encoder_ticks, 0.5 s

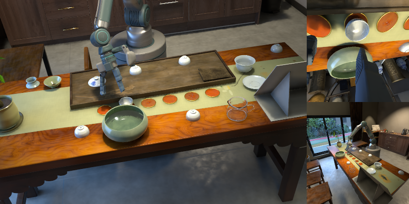R joints 47 25 112 49 33 -51, 498 -348 86, 52 5 -86, 49 80 34, 78. Torso joints 47. Base. Camera 1690 -800 977, -70 36 -61, 50 86 -6
2579,2333,3319,2608,2419,1471,78,47,0,0,2048

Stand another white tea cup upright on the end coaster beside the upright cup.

2624,2364,3298,2760,2404,1667,78,47,0,0,2048
